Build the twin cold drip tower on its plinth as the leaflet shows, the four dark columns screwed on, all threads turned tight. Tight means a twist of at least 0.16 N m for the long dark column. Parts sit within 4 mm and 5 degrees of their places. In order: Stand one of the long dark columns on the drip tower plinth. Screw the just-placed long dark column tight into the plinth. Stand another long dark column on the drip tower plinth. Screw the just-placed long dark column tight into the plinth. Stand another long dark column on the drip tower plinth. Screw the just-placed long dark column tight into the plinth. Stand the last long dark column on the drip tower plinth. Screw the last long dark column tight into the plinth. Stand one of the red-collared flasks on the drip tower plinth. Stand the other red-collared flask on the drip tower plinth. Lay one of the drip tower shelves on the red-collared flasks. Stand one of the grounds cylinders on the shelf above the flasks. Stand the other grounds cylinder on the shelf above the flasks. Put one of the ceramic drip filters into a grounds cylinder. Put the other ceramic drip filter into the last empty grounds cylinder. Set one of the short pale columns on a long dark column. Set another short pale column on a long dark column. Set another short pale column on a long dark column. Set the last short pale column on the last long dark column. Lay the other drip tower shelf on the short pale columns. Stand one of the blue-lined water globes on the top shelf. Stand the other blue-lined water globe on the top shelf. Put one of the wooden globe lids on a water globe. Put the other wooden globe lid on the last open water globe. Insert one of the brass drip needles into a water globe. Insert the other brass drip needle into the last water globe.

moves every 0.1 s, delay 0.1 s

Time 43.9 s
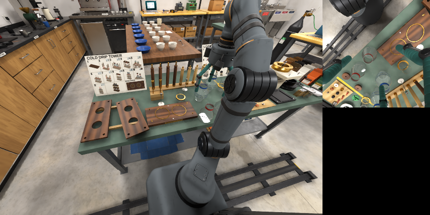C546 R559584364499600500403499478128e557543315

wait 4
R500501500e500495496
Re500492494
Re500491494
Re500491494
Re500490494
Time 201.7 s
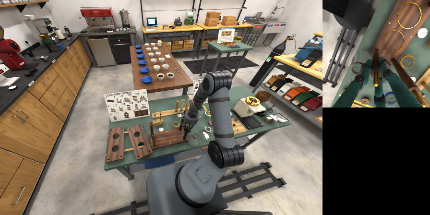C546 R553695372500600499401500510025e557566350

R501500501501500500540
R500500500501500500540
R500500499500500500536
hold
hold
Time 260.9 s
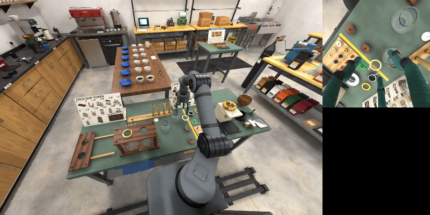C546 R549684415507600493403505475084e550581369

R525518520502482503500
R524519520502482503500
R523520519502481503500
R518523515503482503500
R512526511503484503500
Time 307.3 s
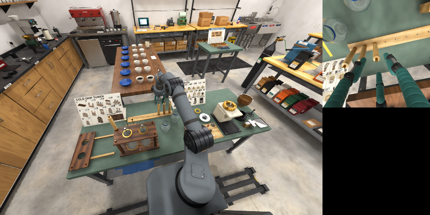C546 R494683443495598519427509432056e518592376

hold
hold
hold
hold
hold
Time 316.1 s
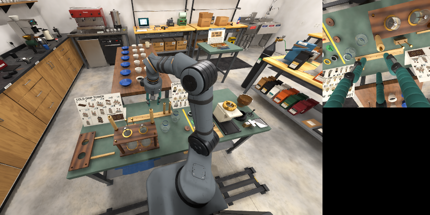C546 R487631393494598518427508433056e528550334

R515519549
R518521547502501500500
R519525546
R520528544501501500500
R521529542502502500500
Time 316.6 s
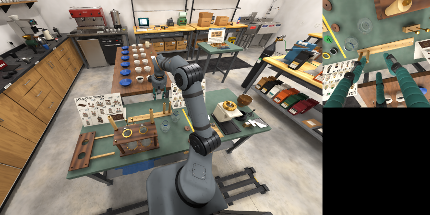C546 R496644418496598518425509434056e526561353

R522530540
R520533538502501500500
R517538536
R513543533501501500500
R511545529502502500500
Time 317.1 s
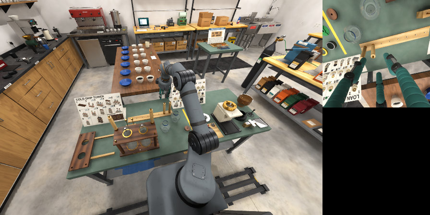C546 R506663438496598519424509436056e527577369

R507546523
R504544517502501500500
R501535512
R499525508
R499513504
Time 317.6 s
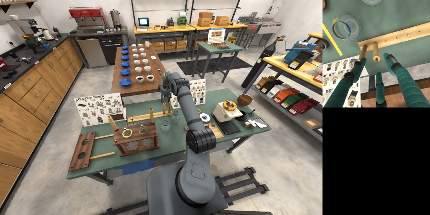C546 R508684446497598520423510437056e526592377

hold
hold
hold
hold
R499509503
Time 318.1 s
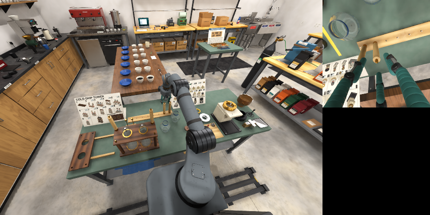C546 R508685447497598521423511437056e526593378

R499518505
R499525506
R498527507
R499528506
R499527506
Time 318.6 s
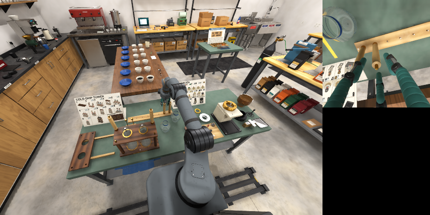C546 R508698450497598520423510437056e524604381

R499522506
R499517504
R500509502
hold
hold
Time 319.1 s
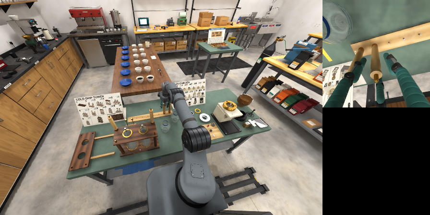C546 R508705451497598521423511437056e523611383

R500500500
R500500500500501500460
R500500500500501500460
R500500500500500500460
hold
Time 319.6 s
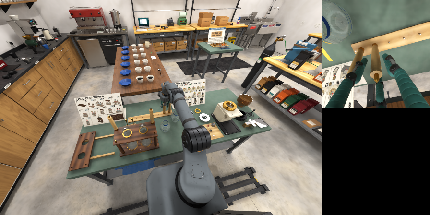C546 R508705451497598521422511438042e523611383

hold
hold
hold
hold
hold
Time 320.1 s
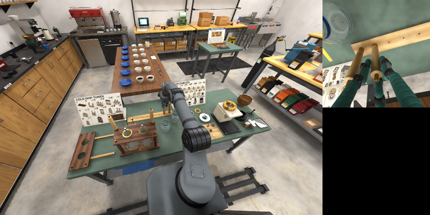C546 R508705451497598521423511438029e523611383

hold
R500490500
R500480500
R500471499
R497467497e502480495
R489464487
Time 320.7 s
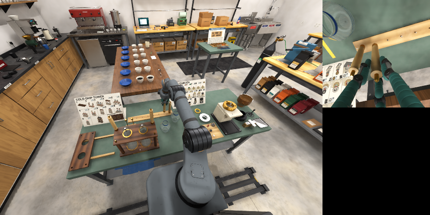C546 R507694451497598521422511438029e524603381

R480464476
R474466468
R470469464
R470471463
R470471464
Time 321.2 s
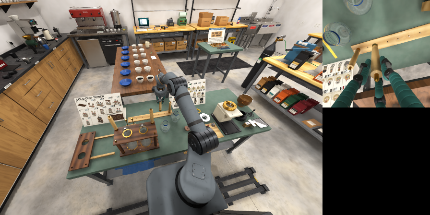C546 R495678437497598522423511438029e521586372

R470471464
R469470463
R469471463
R469471463
R470472464
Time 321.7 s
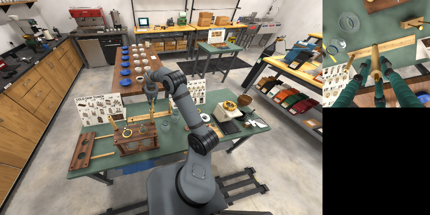C546 R477660415497598522422511438029e514568355

R469473463
R468474462
R468474462
R469475462
R469476461e487493480
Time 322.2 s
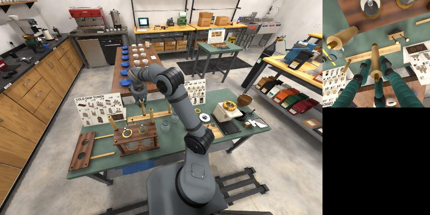C546 R462647396497598521422511438029e508560344

R469477461
R468478461
R468479461
R468479460
R468480460
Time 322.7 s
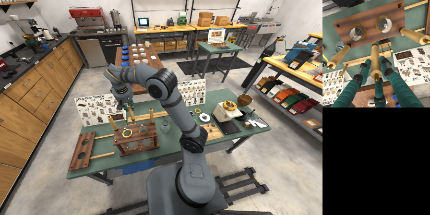C546 R443633372497598521422511438029e499556331

R469481459
R468481459
R468483459
R468494460
R470508461
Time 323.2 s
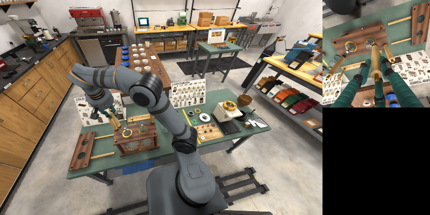C546 R426624350497598521422511438029e485555321

R477524471
R486536482
R495535492
R499526498
R501513500
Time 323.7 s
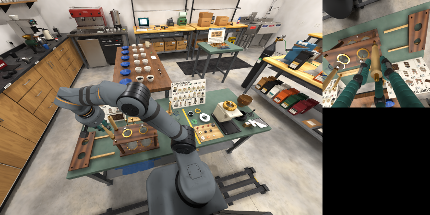C546 R419640340498598521422512438029e479560318

R501504500
hold
hold
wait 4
R501500501
hold
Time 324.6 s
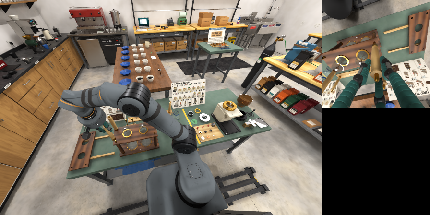C546 R419641340497598521422511438029e479560318

R500499500
hold
R500503500
R500510500
R500512499e500508501
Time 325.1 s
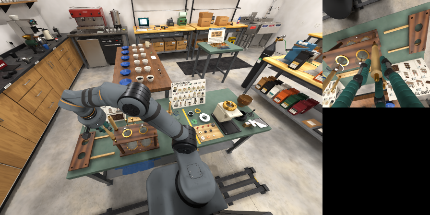C546 R419642341497598521422511438029e479561318

R501511499
R501509500
R500508500
R500508499
R500509499
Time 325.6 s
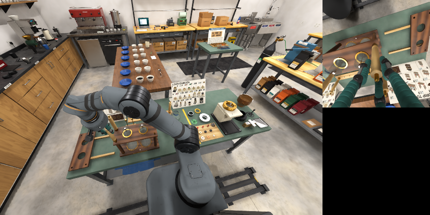C546 R419648340497598521422511438029e479564318

R500509500
R500508500
R500506500
hold
hold
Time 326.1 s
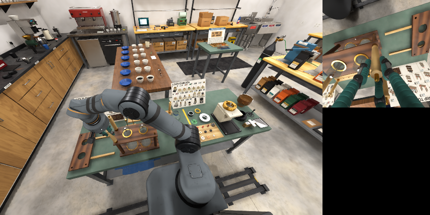C546 R419652340497598521422511438029e478565319

R500502500500500500527
hold
hold
hold
hold
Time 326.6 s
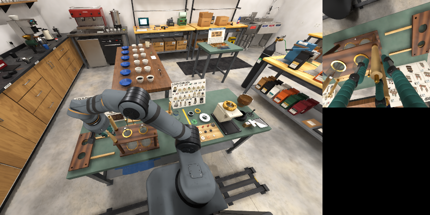C546 R419652340497598521422511438049e478565319

hold
R500494499
R500483497
R501472494
R501464493
